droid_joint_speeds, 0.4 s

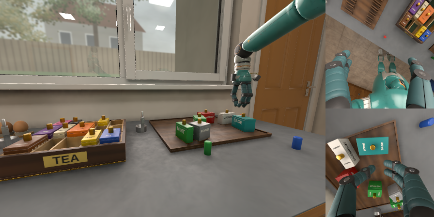R joints 66 121 -75 71 -54 76 8, 299 -712 138, -2 4 -100, -74 68 4, 18, tips 0 -18 145, 12 17 147, -12 17 146. L joints 142 58 -76 75 -61 115 -34, 486 145 416, 0 0 -100, 0 -100 0, 126, tips 0 75 145, 12 -74 147, -12 -74 147. Torso joints 416. Base. Head -46 9. Camera 165 -67 205, 69 -71 -16, -72 -70 0

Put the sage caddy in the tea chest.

[-0.05, -0.14, -0.12, -0.49, 0.14, 0.09, -0.38, 0.86, 0.000, 0.000, 0.000, 0.000, 0.000, 0.000, 0.000, 0.000, 0.000, 0.00, 0.00, 0.00, 0.00, 0.00, 0.00, 0.00, 0.00, 0.000, 0.000, 0.000, 0.000, 0.000, 0.000, 0.000, 0.000, 0.000, 0.000, 0.000, 0.000, 0.000, 0.00, 0.00]
